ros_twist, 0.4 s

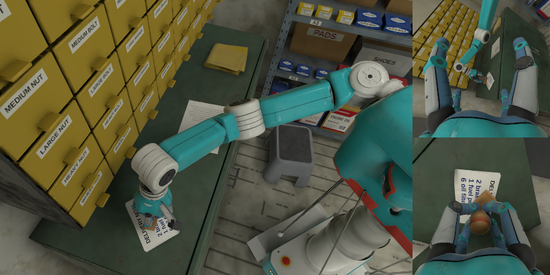R 652 -272 872, 16 2 -99, 81 -58 12, 10, tips 0 -13 121, 10 0 120, 0 11 120, -13 0 120. L 446 106 1044, -20 -98 -7, -92 21 -32, 126, tips 0 73 123, 73 0 123, 0 -73 123, -73 0 123. Camera 666 -7 1545, -30 -50 -81, -89 45 4

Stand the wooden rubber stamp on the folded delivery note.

right_twist: {linear: {x: 0.000, y: 0.006, z: -0.009}, angular: {x: -0.06, y: 0.26, z: 0.01}}
right_gripper: {position: 0.000}
right_thumb: {thumb_x: 0.000, thumb_y: 0.000, thumb_z: 0.000}
right_index: {index_x: 0.000, index_y: 0.000, index_z: 0.000}
right_middle: {middle_x: -0.003, middle_y: 0.000, middle_z: -0.002}
right_ring: {ring_x: 0.000, ring_y: 0.000, ring_z: 0.000}
left_twist: {linear: {x: 0.000, y: 0.000, z: 0.000}, angular: {x: 0.00, y: 0.00, z: 0.00}}
left_gripper: {position: 0.126}
left_thumb: {thumb_x: 0.000, thumb_y: 0.000, thumb_z: 0.000}
left_index: {index_x: 0.000, index_y: 0.000, index_z: 0.000}
left_middle: {middle_x: 0.000, middle_y: 0.000, middle_z: 0.000}
left_ring: {ring_x: 0.000, ring_y: 0.000, ring_z: 0.000}
